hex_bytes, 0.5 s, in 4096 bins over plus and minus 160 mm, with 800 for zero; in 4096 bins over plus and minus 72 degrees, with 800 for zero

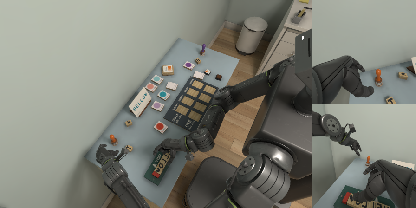R -1 845 278, -41 81 -41, -81 -11 58, 37, tips 13 6 105, 13 73 106, 5 36 62, -8 34 55, -18 33 50. L -224 852 324, 13 82 55, 91 11 -39, 29, tips 12 -11 104, 12 -68 105, 5 -37 62, -8 -34 56, -18 -33 50. Base. Camera 1828, -3 84 54, 100 3 0

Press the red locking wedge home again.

8008048038008008008B98008008008008008008008008008007F680C8008008007FE7FC803800800800A56800800800800800800800800800800800800800800800800800800
